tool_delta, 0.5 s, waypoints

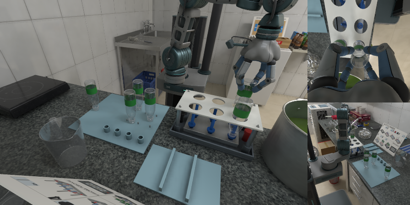R 349 245 506, 0 100 0, 91 0 43, 42, tips 0 -30 157, 31 0 157, 0 32 157, -31 0 157. Base. Camera 484, 1 55 84, 100 -1 0

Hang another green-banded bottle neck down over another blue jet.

R500500539500500500485t500504499i493501498m500493498r507501498 B500500500
